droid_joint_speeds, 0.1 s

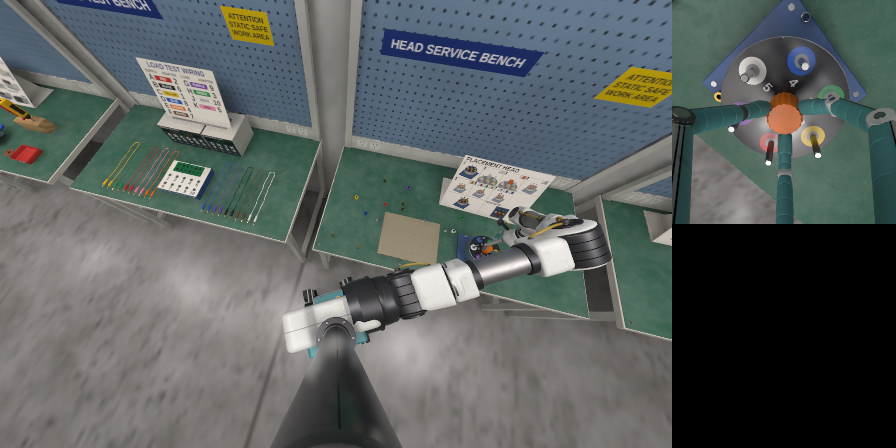R joints 5 113 -72 84 141 -38 51, 102 -809 127, -1 1 -100, -19 -98 -1, 29, tips 0 -21 199, 19 11 199, -17 11 199. Torso joints 481. Base. Camera 26 -30 1180, 35 -9 -93, -26 -96 -1

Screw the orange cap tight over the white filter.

[0.01, 0.00, -0.02, -0.04, 0.09, -0.02, 1.97, 0.92, 0.000, 0.000, 0.000, 0.000, 0.000, 0.000, 0.000, 0.000, 0.000, -0.003, 0.000, 0.000, 0.00]
